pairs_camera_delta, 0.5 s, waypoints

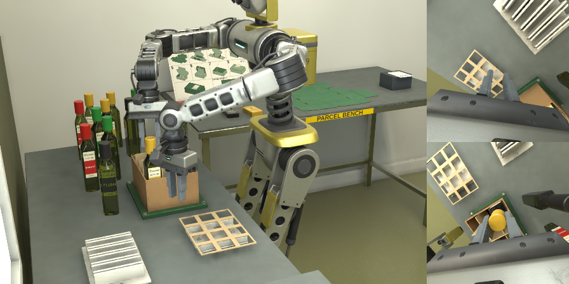R -183 3 1547, 4 99 14, -100 4 -1, 32. L -92 133 1357, 3 94 35, -76 -21 61, 22. Base. Camera 1522, -3 -94 -35

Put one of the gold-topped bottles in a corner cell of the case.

R: position x=+0 y=+2 z=+1 rotation rx=+0.0 ry=+0.4 rz=+0.2 grip=-32 | L: position x=+0 y=+0 z=+0 | base forward=+0 left=+0 turn_left=+0.0
